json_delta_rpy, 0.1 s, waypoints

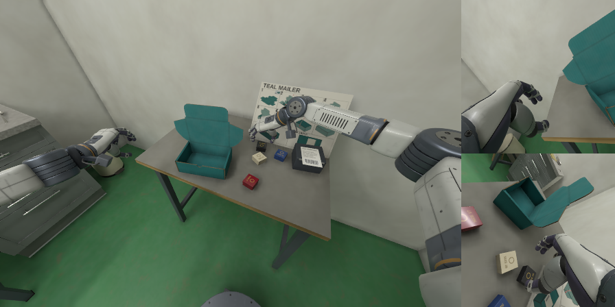R 681 -148 914, 28 -8 -96, 27 96 0, 67, tips 15 5 124, 24 88 125, 6 88 125, -10 40 67, -22 39 60. L 569 371 972, 55 -12 -82, -83 1 -56, 43, tips 15 -18 125, 24 -76 126, 6 -76 126, -10 -40 67, -22 -39 59. Base. Head 0 43. Camera 133 0 1342, 73 0 -68, -1 -100 0

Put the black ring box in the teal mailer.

{"right": {"position": {"x": 50.8, "y": -14.8, "z": -15.7}, "rotation": {"roll": -0.2, "pitch": -0.6, "yaw": -0.3}, "thumb": {"thumb_x": 0.0, "thumb_y": -0.3, "thumb_z": 0.0}, "index": {"index_x": 0.0, "index_y": 0.2, "index_z": 0.0}, "middle": {"middle_x": -0.1, "middle_y": -0.8, "middle_z": 0.0}, "ring": {"ring_x": -0.1, "ring_y": -0.1, "ring_z": -0.4}, "little": {"little_x": 0.5, "little_y": -0.6, "little_z": -1.3}}, "left": {"position": {"x": 0.6, "y": 0.1, "z": 0.2}, "thumb": {"thumb_x": -0.1, "thumb_y": -0.1, "thumb_z": 0.0}, "index": {"index_x": 0.0, "index_y": -0.1, "index_z": 0.0}, "middle": {"middle_x": -0.2, "middle_y": -0.7, "middle_z": 0.6}, "ring": {"ring_x": -0.1, "ring_y": 0.7, "ring_z": 0.4}, "little": {"little_x": 0.2, "little_y": 0.1, "little_z": 0.0}}, "base": {"forward": -0.1, "left": -0.1, "turn_left": 0.1}}
